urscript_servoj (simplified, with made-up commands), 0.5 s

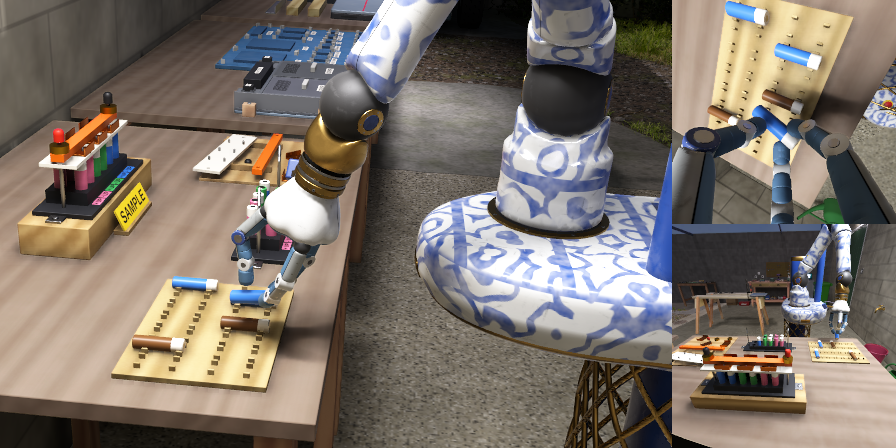R joints -71 27 -37 134 1 10 -129, 405 181 81, 35 -7 -93, -91 20 -36, 22, tips 0 -29 147, 14 4 150, -13 5 150. Torso joints 590. Base. Camera 269 1100 557, 6 -92 -39, -99 -9 5
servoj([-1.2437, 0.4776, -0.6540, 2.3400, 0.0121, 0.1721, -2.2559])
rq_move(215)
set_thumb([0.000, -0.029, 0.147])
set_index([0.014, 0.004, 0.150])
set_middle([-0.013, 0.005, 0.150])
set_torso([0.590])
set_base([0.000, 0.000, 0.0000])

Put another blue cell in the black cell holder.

servoj([-0.7493, 0.3254, -0.6410, 2.1770, 0.2938, 0.7125, -2.4119])
rq_move(242)
set_thumb([0.000, -0.028, 0.147])
set_index([-0.001, 0.002, 0.145])
set_middle([0.002, 0.003, 0.144])
set_base([0.000, 0.000, -0.0001])
